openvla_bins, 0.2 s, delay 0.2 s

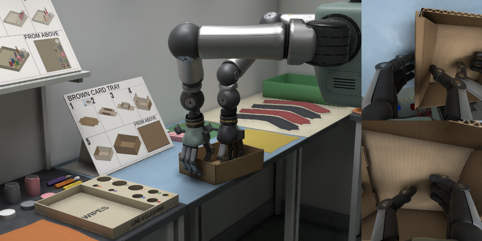R 165 150 1937, 3 96 28, 58 -24 78, 26, tips 0 -20 142, 23 24 145, 0 24 145, -23 25 145. L 64 152 1849, 12 94 32, 75 -30 59, 30, tips 0 24 145, 23 -23 146, 0 -23 146, -23 -22 146. Base. Camera 646, -1 -97 -25

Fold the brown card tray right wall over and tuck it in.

128 128 128 128 128 128 77 128 128 128 128 128 128 128 128 128 128 128 128 127 129 128 127 128 130 15 128 126 127 128 129 128 128 129 128 128 129 128 128 128 128
